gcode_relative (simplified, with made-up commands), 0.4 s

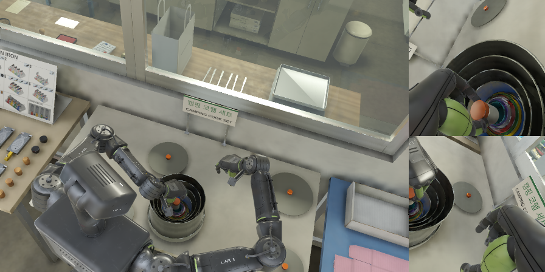R 520 -169 252, 0 0 -100, 25 97 0, 36, tips 15 11 124, 15 82 125, 6 43 74, -10 40 66, -21 39 59. L 375 -43 130, 4 4 -100, -91 42 -2, 15, tips 14 -27 124, 15 -68 126, 7 -45 63, -10 -43 56, -22 -42 50. Base. Camera -200 -408 1441, 56 27 -78, 55 -83 9

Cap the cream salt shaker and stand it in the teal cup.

T1 G91 G1 X0.0 Y0.0 Z0.0 A0.0 B0.0 C0.0 S36.1
T2 G91 G1 X0.4 Y2.0 Z-0.4 A0.0 B0.0 C0.0 S0.0
